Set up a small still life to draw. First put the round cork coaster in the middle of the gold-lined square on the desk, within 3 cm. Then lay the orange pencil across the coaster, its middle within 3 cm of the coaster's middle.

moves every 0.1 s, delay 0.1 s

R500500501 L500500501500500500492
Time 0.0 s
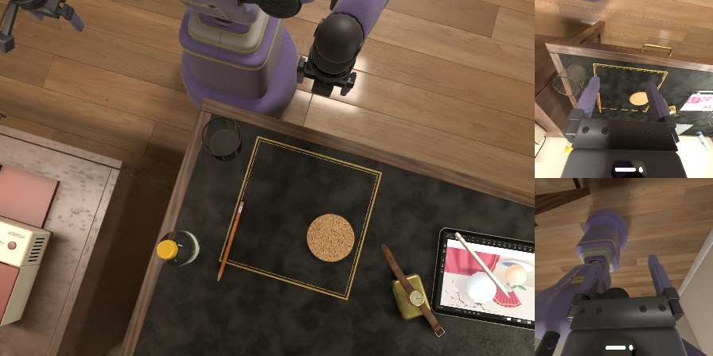C583 R404704348500600500404500528068e386669400 L525696314500600500596500471068e549665363

L501501496499502500500
L503503488498506499500
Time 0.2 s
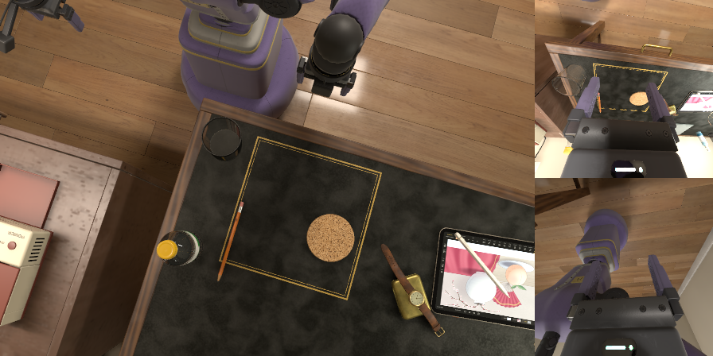C583 R404704348500600500404500528068e386669400 L525696314500600500596500471068e549665363

L506507479498511497500
L508510472497515496500
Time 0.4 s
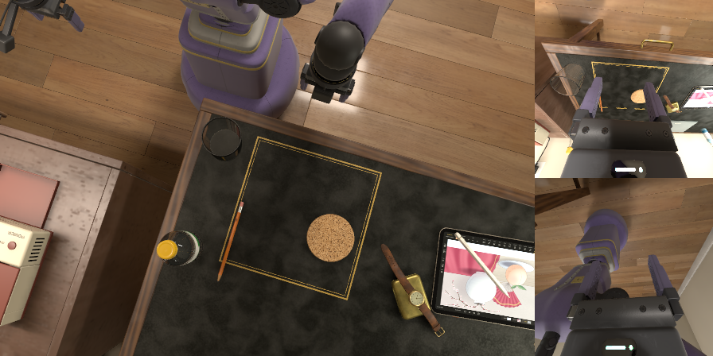C583 R404704348500600500404500528068e386669400 L526697310501600498594498465060e549666361

L509511468495519495500
L509512466494522493500
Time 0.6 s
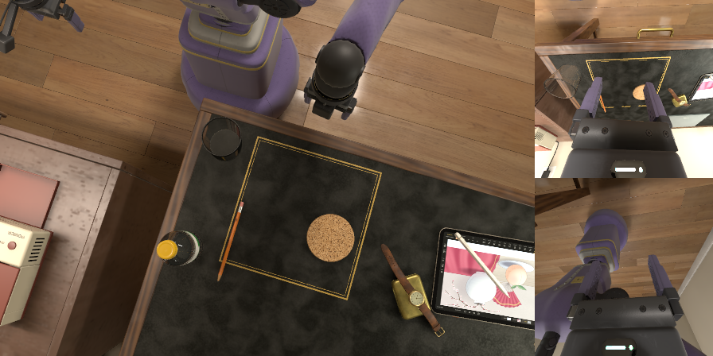C583 R404704348500600500404500528068e386669400 L528700303504600496589495454060e548666356

L509513466495524492500
L508513467495524491500
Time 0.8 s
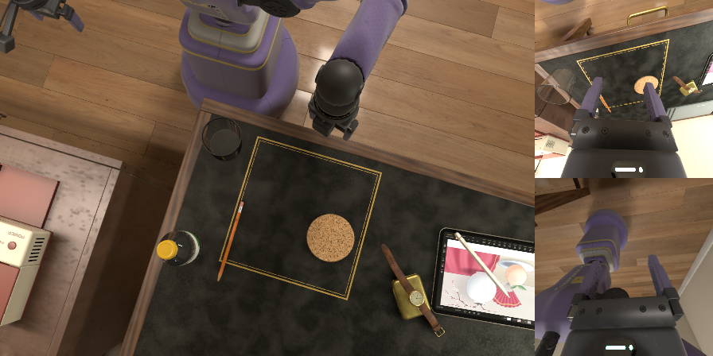C583 R404704348500600500404500528068e386670400 L530703295508599491579488439060e548668352

L508512469495524491500
L508512470496525491500
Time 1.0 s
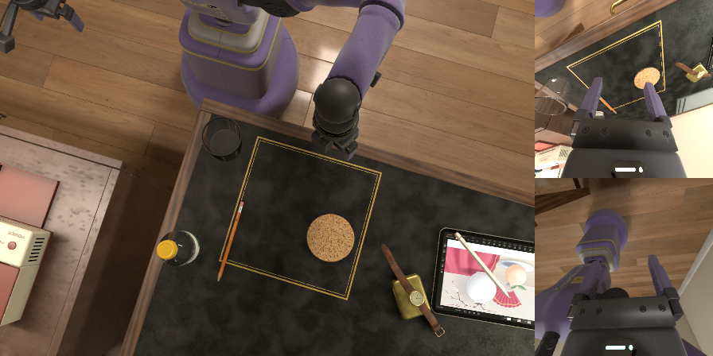C583 R404704348500600500404500528068e386670400 L532706288513598486565481427060e547669347

L508513470497525490500
L508513470497524488500
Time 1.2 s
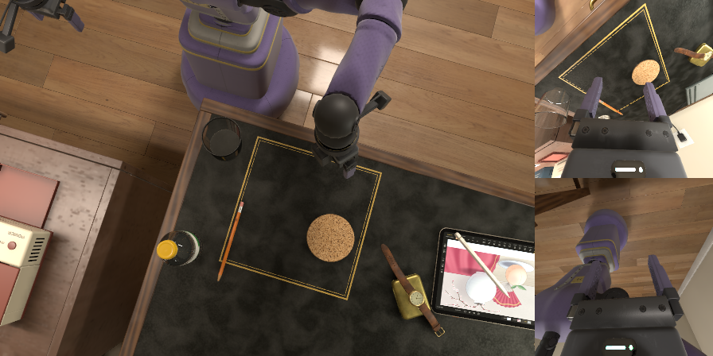C583 R404704348500600500404500528068e386670400 L534709281516597482549476416060e546670343

L507513471497524488500
L507513472498525488500
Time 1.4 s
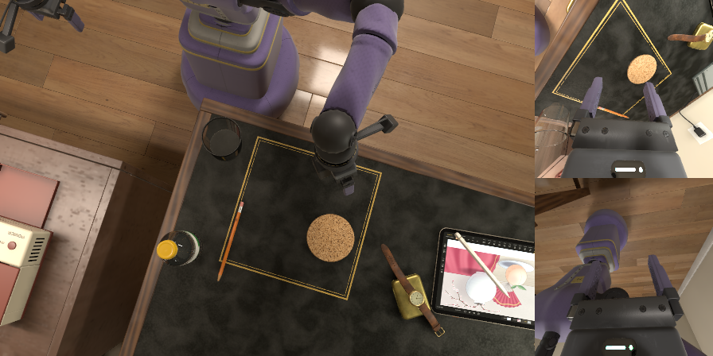C583 R404704348500600500404500528068e386670400 L535712274521595477530471409060e544672339

L507513472499524487500
L507514473499524486500
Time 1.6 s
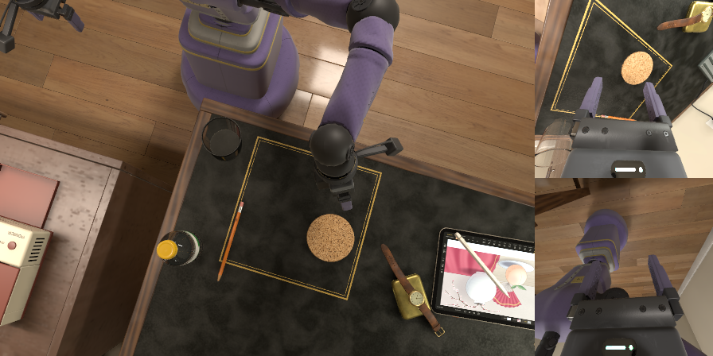C583 R404704348500600500404500528068e386670400 L537715268525593472510469406060e543673336

L506514473500524485500
L507514474500523485500
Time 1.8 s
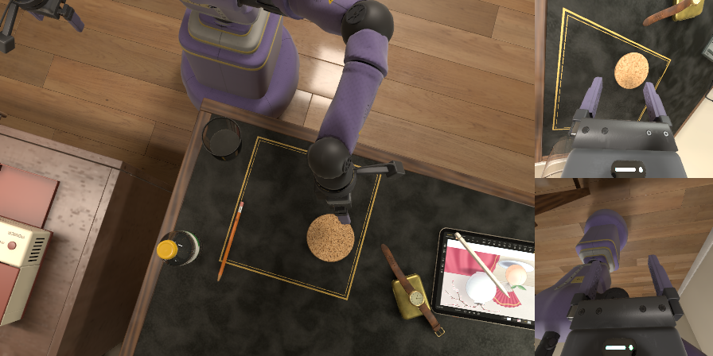C583 R404704348500600500404500528068e386670400 L539719261529590467489469405060e541675332

L507515474501523485500
L506516474501523484500
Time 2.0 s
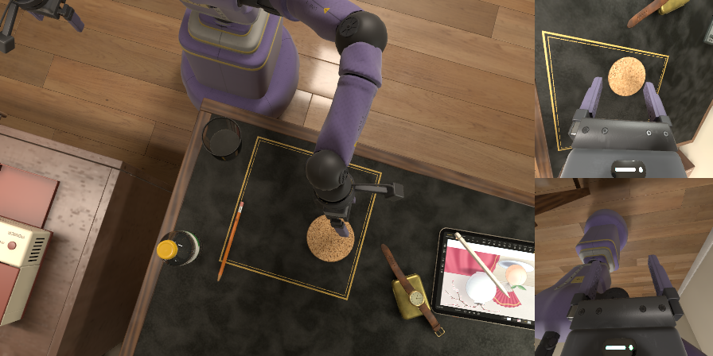C583 R404704348500600500404500528068e386670400 L540722255533587463470472409060e539677329

L506517475502522483500
L506518476502521483500
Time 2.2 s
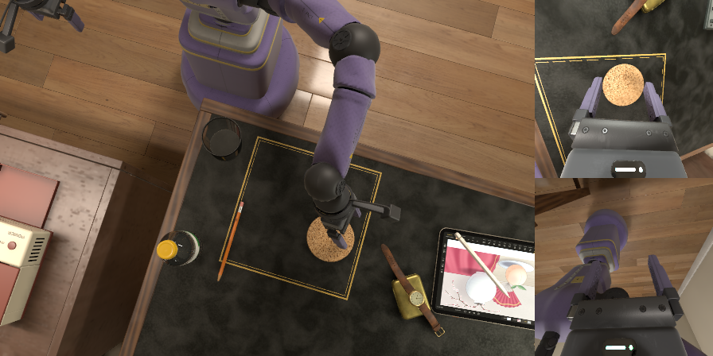C583 R404704348500600500404500528068e386670400 L542726249537583458452479415060e537680325

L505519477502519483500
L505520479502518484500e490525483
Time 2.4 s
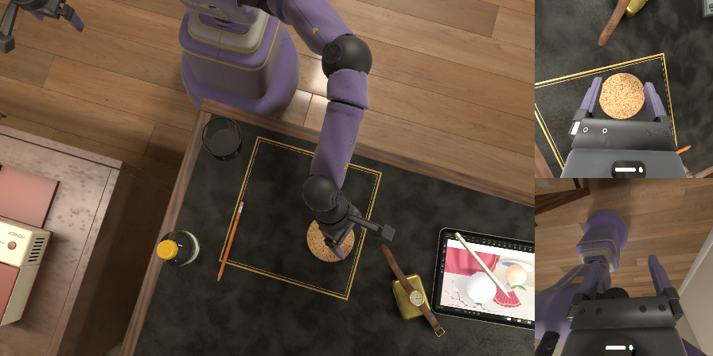C583 R404704348500600500404500528068e386670400 L543730244541579454437488423060e534683322

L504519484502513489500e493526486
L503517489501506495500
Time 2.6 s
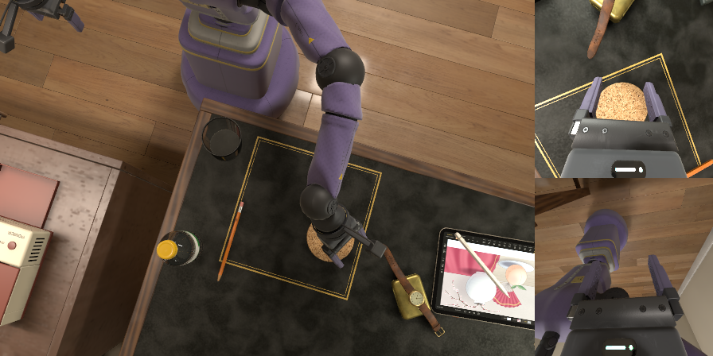C583 R404704348500600500404500528068e386670400 L544735239544575451427498431060e532688318

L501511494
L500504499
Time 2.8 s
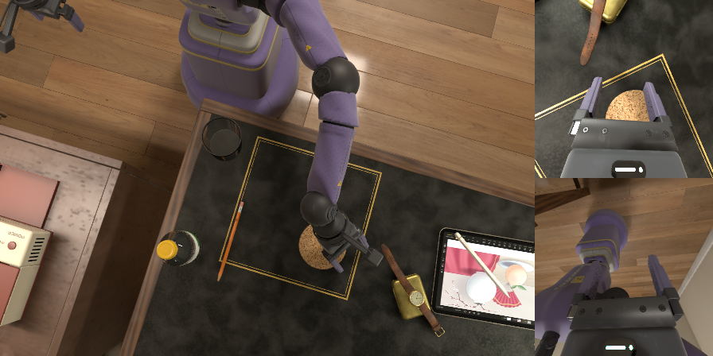C583 R404704348500600500404500528068e386670400 L545739237544575451425500433060e531692316

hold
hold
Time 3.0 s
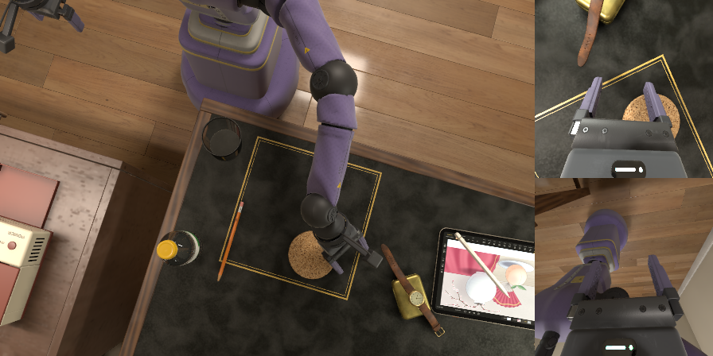C583 R404704348500600500404500528068e386670400 L545739236544575450425500433060e530693315

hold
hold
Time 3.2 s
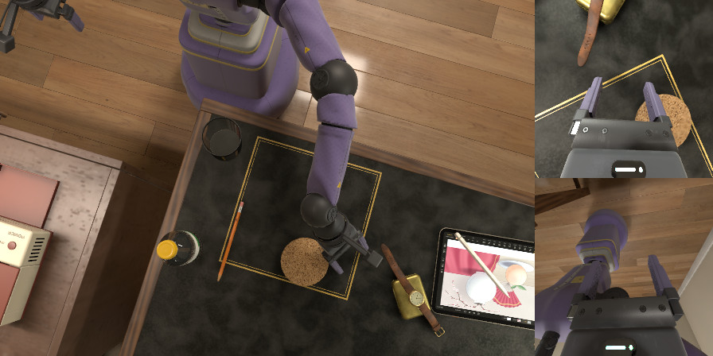C583 R404704348500600500404500528068e386670400 L545739236544575450425500433060e530693315

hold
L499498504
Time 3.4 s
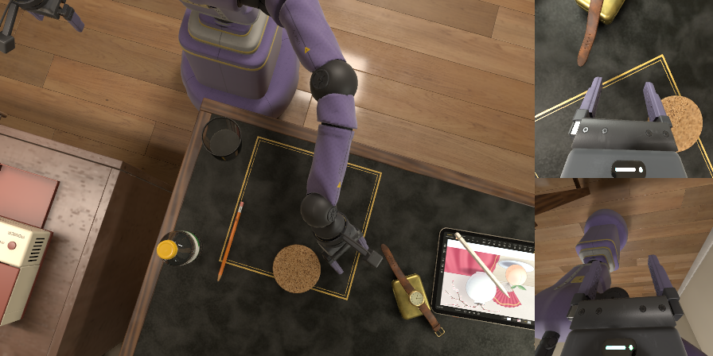C583 R404704348500600500404500528068e386670400 L545739236544575450425500433060e530693315

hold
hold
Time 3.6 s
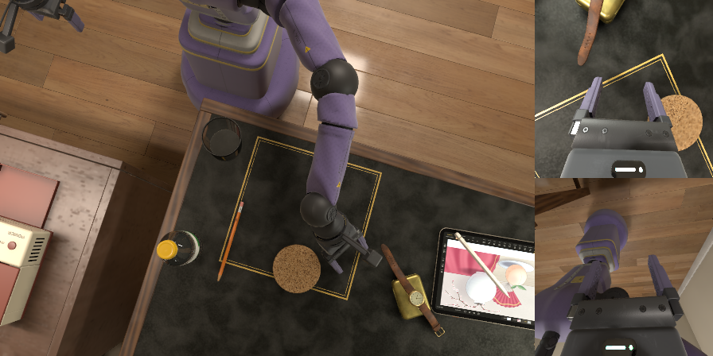C583 R404704348500600500404500528068e386670400 L545739236544575450425500433060e530693316

hold
L498491501500501499508
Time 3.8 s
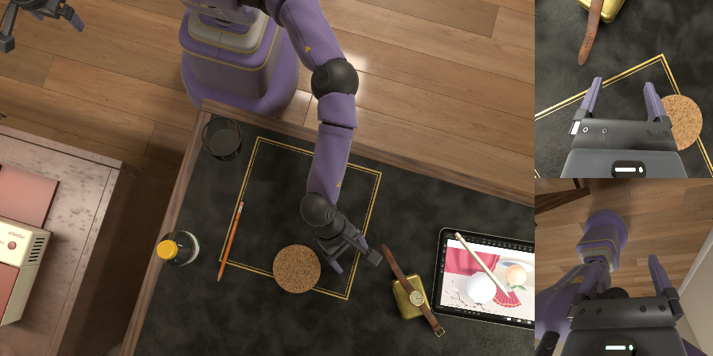C583 R404704348500600500404500528068e386670400 L545739237544575450425500433060e530693316

L494482498499503500500
L485480493498509500500
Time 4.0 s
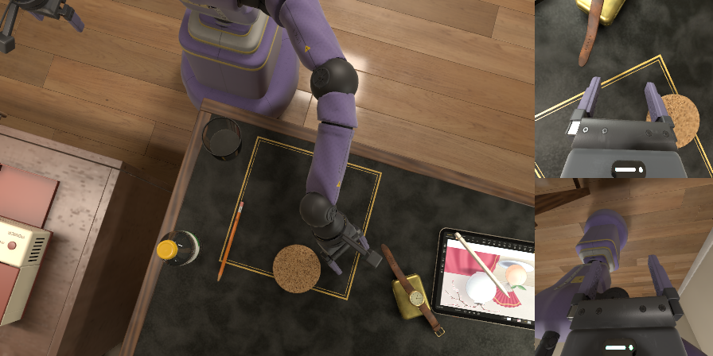C583 R404704347500600500404500528068e386670400 L544737236544574450425500434068e530692316

L477482487496516500500
L473487483494520499500
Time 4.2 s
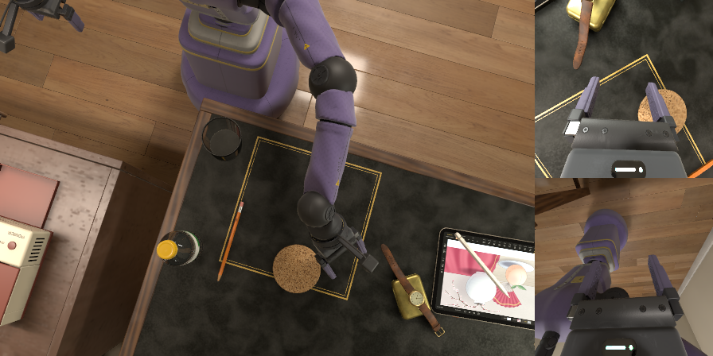C583 R404704348500600500404500528068e386670400 L540733233539573444419499441068e529691316

L470493481493521498500
L469499480492521497500
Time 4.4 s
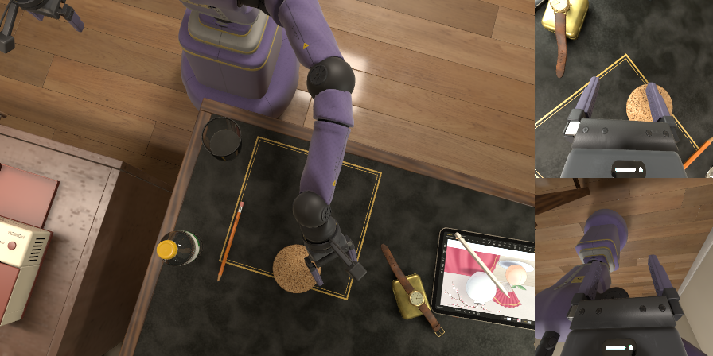C583 R404704348500600500404500528068e386670400 L536731230533571438413498451068e528691316

L469505481491521497500
L472511484491518496500
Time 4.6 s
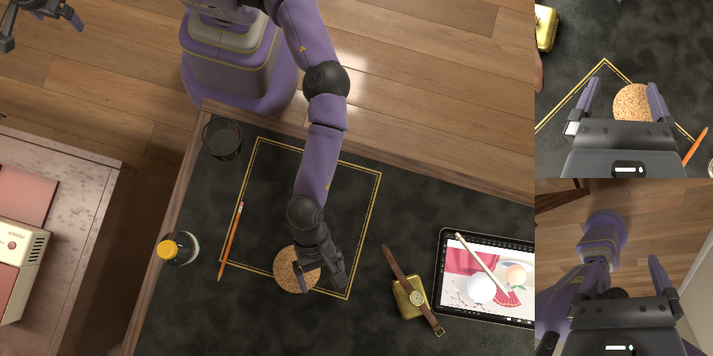C583 R404704348500600500404500528068e386670400 L527731224521566428405498470068e527693314

L477515487492515496500
L484516491495510498500
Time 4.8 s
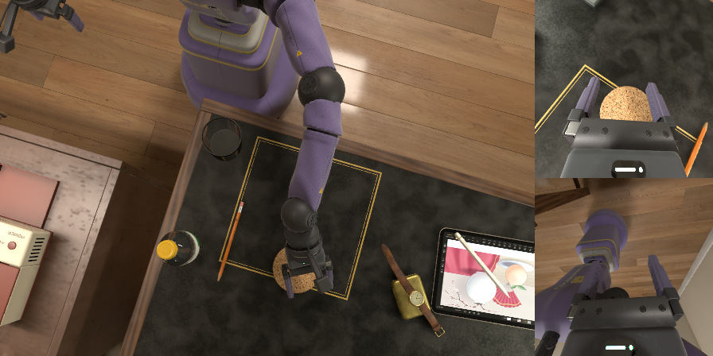C583 R404704348500600500404500528068e386670400 L521734220514560422402499482068e525695313

L491515496497504499500
L496509501
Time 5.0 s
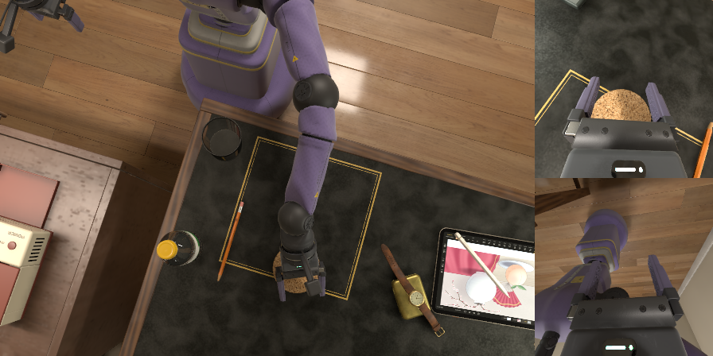C583 R404704348500600500404500528068e386670400 L518737218510558419401500488068e523699312

hold
hold
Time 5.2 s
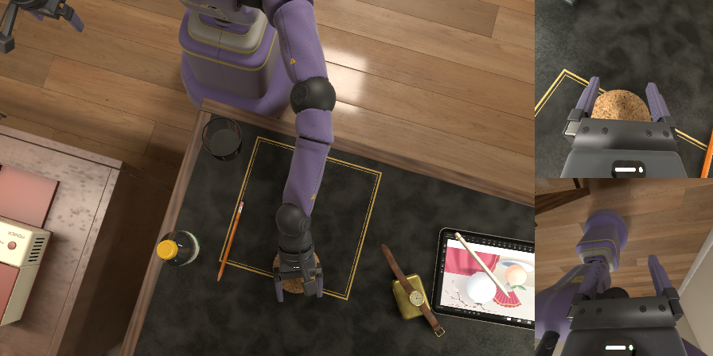C583 R404704348500600500404500528068e386670400 L518739217510557419401500488068e522701311

hold
hold
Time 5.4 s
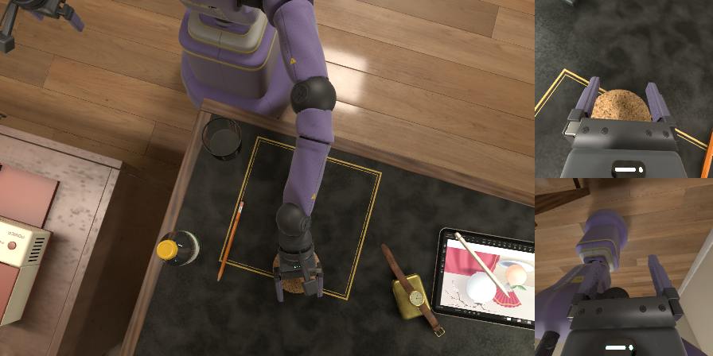C583 R404704348500600500404500528068e386670400 L518739217510557419401500488068e522701311

hold
hold
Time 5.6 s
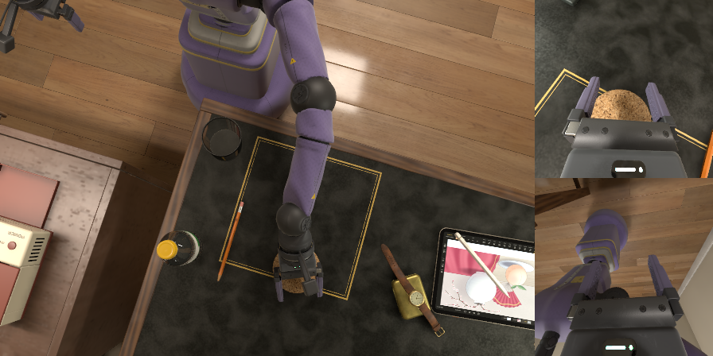C583 R404704348500600500404500528068e386670400 L518739217510557419401500488068e522701311

L500499504
hold
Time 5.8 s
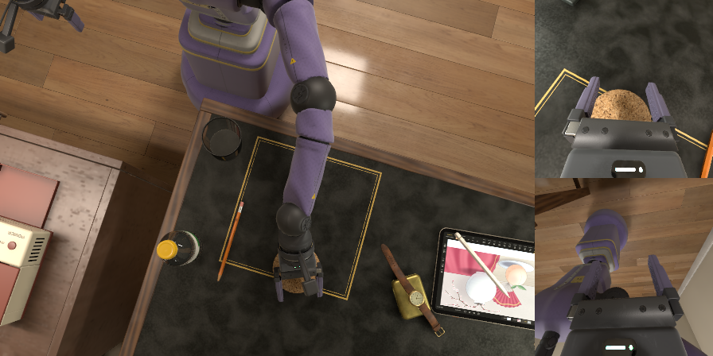C583 R404704348500600500404500528068e386670400 L518739217510557419401500488068e522701311

L500499504
hold
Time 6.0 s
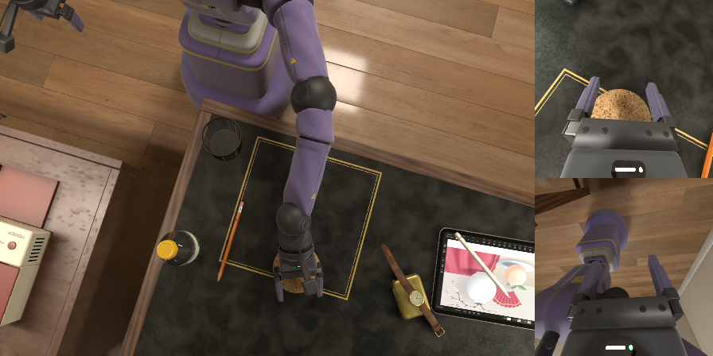C583 R404704348500600500404500528068e386670400 L518739217510557419401500488068e522700311

hold
L500500504
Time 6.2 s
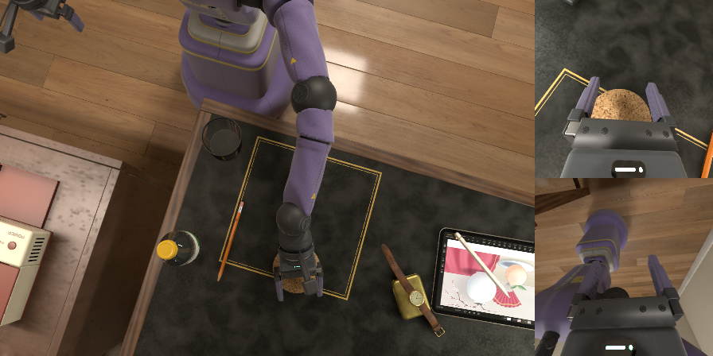C583 R404704348500600500404500528068e386670400 L518739217510557419401500488068e522700311

L500502504
L500504504
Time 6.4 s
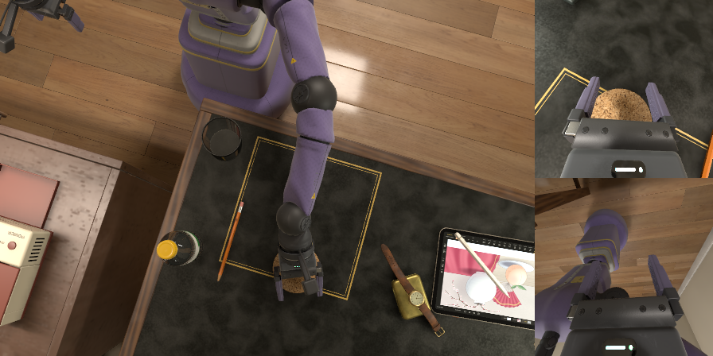C583 R404704348500600500404500528068e386670400 L518739218510557419401500488068e522700311

L500504504
L500504504
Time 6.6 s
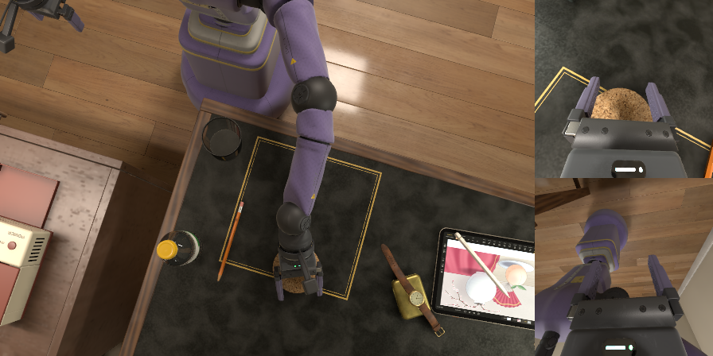C583 R404704348500600500404500528068e386670400 L518740218510557419401500488068e522701311

L500504504
L499504503
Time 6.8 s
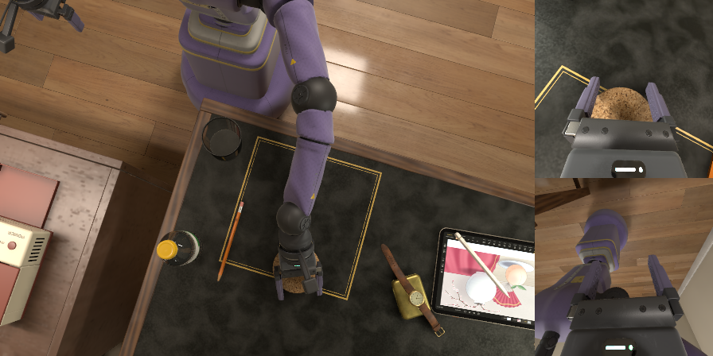C583 R404704348500600500404500528068e386670400 L518741218510557419401500488068e522701311

L499504503
L500504504
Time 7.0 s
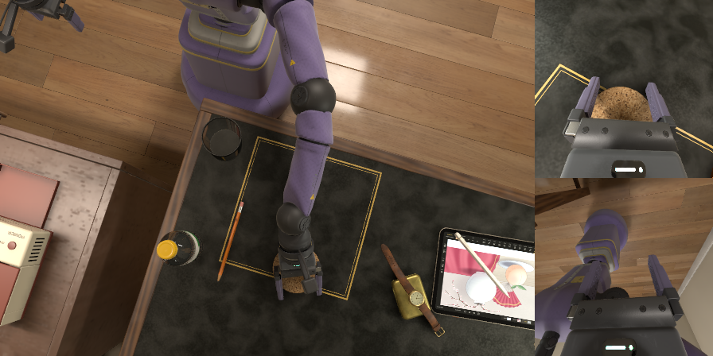C583 R404704348500600500404500528068e386670400 L518742218510557419401500488068e522702311

L500499503
hold
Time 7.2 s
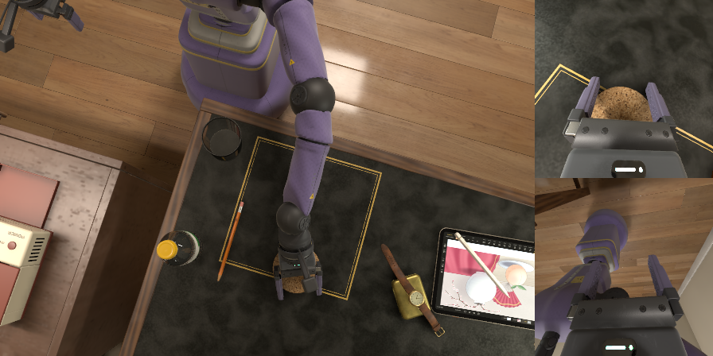C583 R404704348500600500404500528068e386670400 L518742218510557418401500488068e522702311

hold
hold
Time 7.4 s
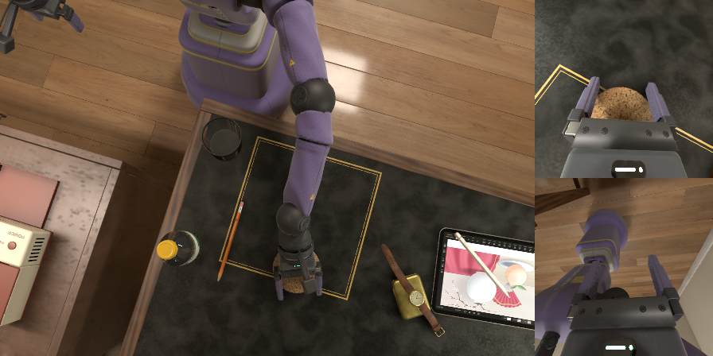C583 R404704347500600500404500529068e386670400 L518742218510557419401500488068e522702311

hold
hold
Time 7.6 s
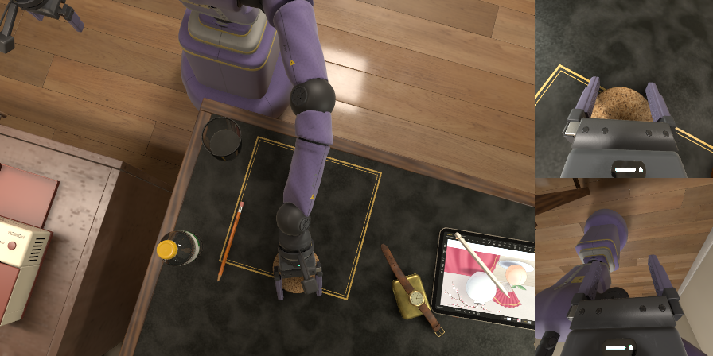C583 R404704348500600500404500529068e386670400 L518742218510557419401500488068e522702311

L500498510
L501496517
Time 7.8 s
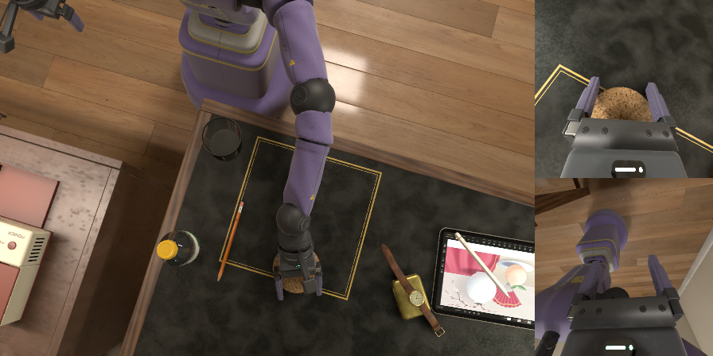C583 R404704348500600500404500529068e386670400 L518742218510557419401500488068e522702311

L502497525
L503499532
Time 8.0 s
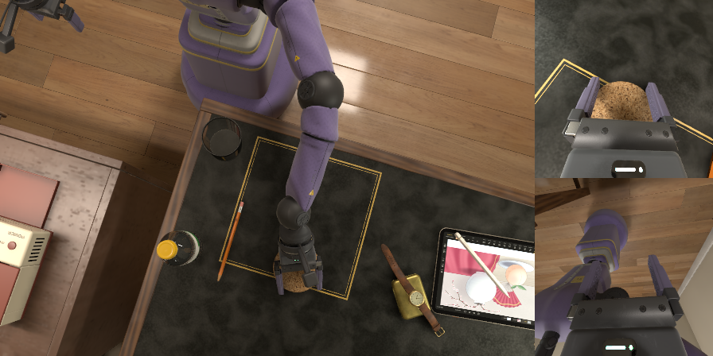C583 R404704348500600500404500528068e386670400 L518741222510557418401500488068e525698313

L505500538
L505500540
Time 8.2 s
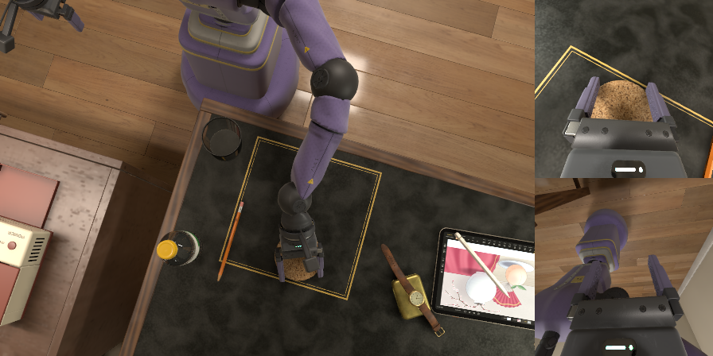C583 R404704348500600500404500528068e386670400 L519741229510557418401500488068e530693316

L504501538e528499517
L504501534
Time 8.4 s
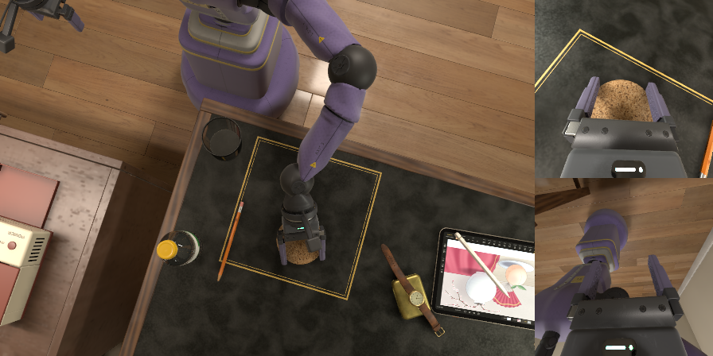C583 R404704348500600500404500528068e386670400 L520741237510557418401500488068e538690320

L503501527
L502500519
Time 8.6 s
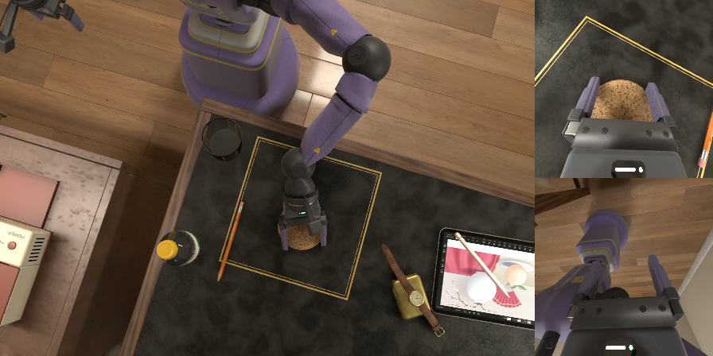C583 R404704348500600500404500528068e386670400 L520741244509557418401500488068e544690325

L502500511
hold
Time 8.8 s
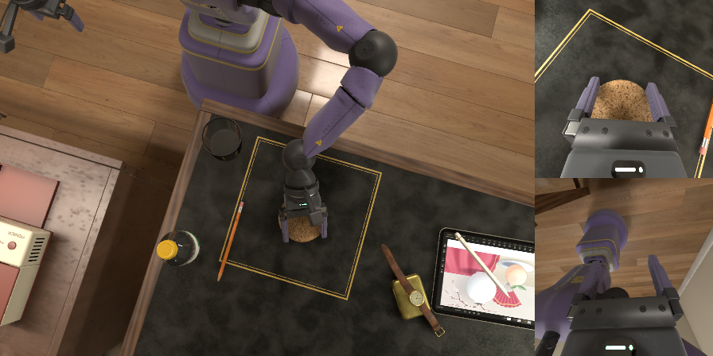C583 R404704348500600500404500528068e386670400 L521741247509557418401500488068e547691327

hold
L500500501
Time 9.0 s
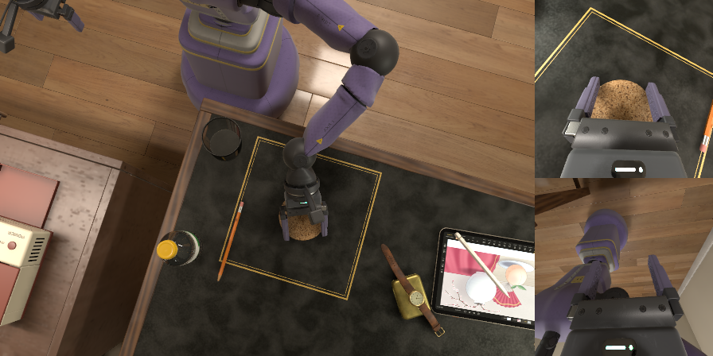C583 R404704348500600500404500528068e386670400 L521741248510557418401500488068e547691328

L499499501500500500461
L497491500500501500500
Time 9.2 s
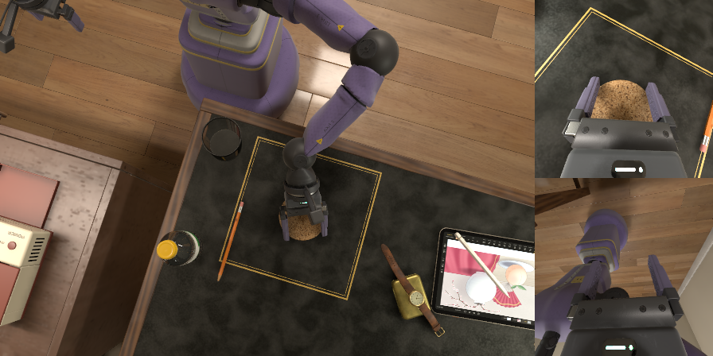C583 R404704348500600500404500528068e386670400 L521741248510557418401500488068e547691328

L493482499502502499500
L484478501505505499500
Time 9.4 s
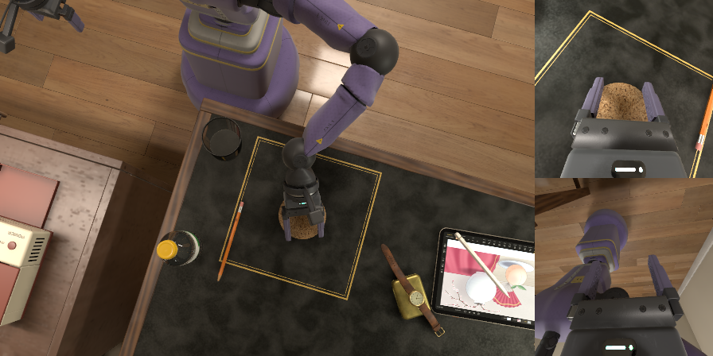C583 R404704347500600500404500528068e386670400 L520739247509558419401500489049e547690328

L474477503508508499500
L465481505511511498500
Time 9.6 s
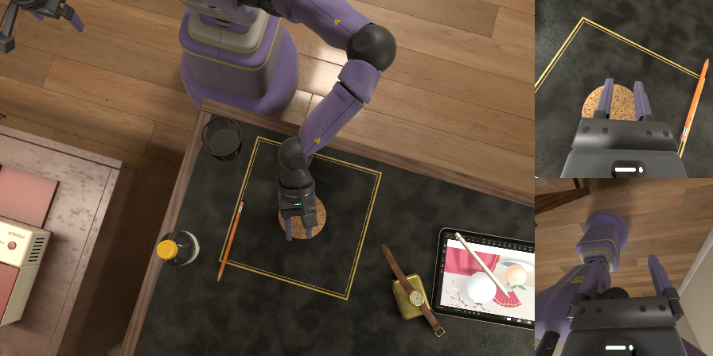C583 R404704348500600500404500528068e386670400 L515734247506561421400501494029e545686328

L460486507512513498500e476487491
L458492508512514499500e481498488
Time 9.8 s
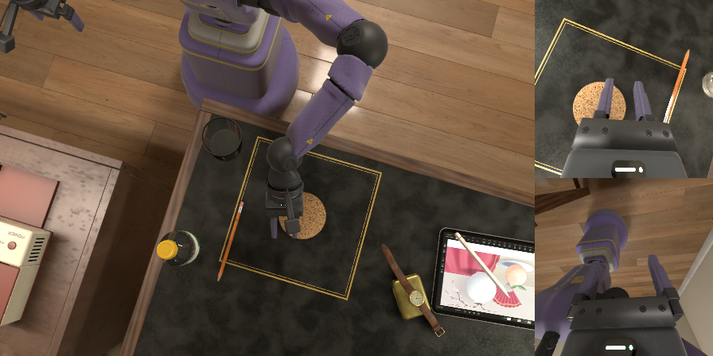C583 R404704348500600500404500529068e386670400 L507730248500568427400503503029e540681327

L458499508511515500500e483505486
L461507508510514501500e485511485
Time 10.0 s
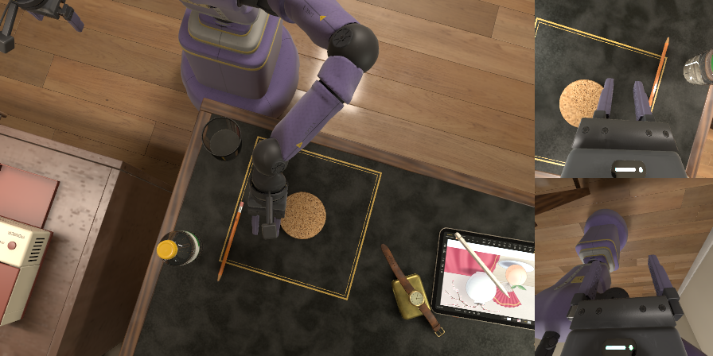C583 R404704348500600500404500528068e386670400 L498729250493574434401503514029e536680325

L467513508508512501500e486514485
L479515506505508501500e491514488
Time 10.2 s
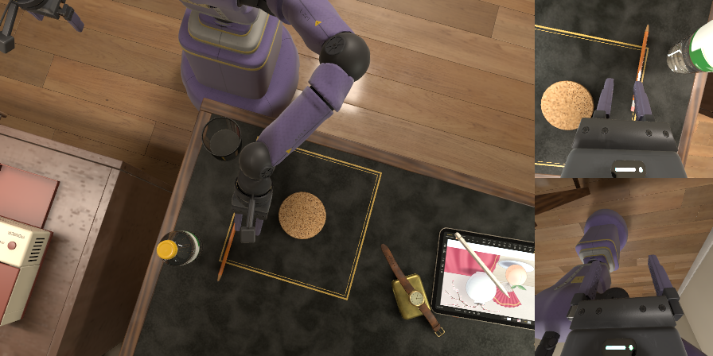C583 R404704348500600500404500529068e386670400 L489731251486579440403502524029e533681322

L489514504e496514491
L496509502
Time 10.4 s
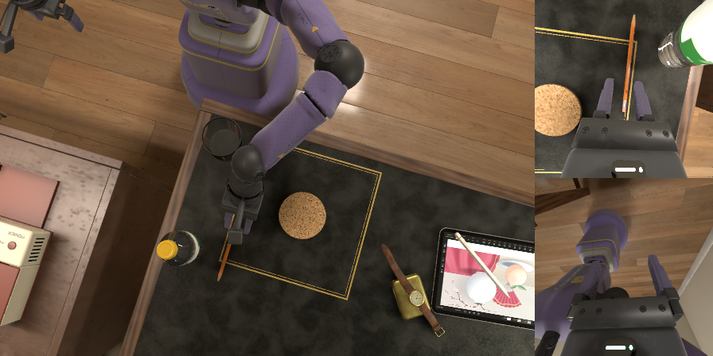C583 R404704348500600500404500528068e386670400 L485735252483581443404501529029e531684320

hold
L501500502500500500500
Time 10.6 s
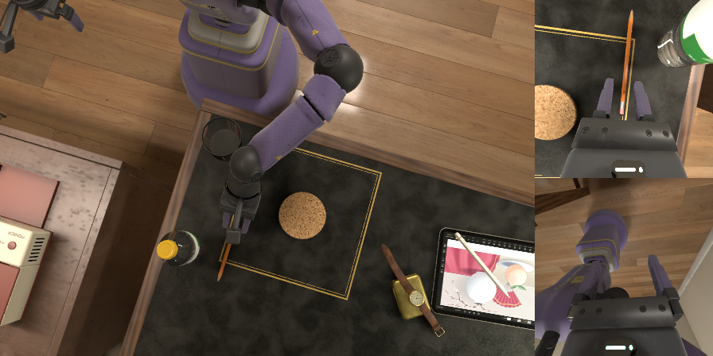C583 R404704348500600500404500528068e386670400 L484736252483581443404500529029e531686319

L501499502
L500500501
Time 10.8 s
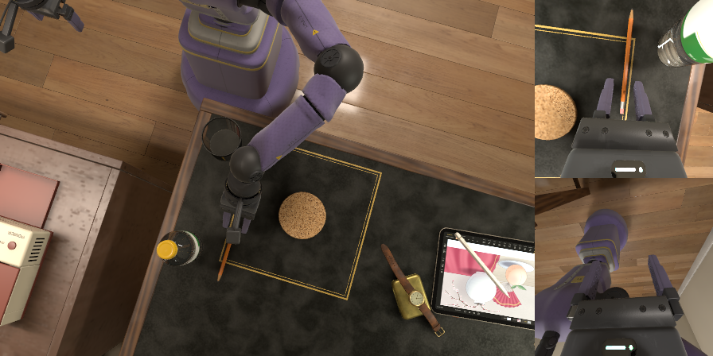C583 R404704348500600500404500528068e386670400 L484736252483581443404500529029e531686319

L498507502
L497513502
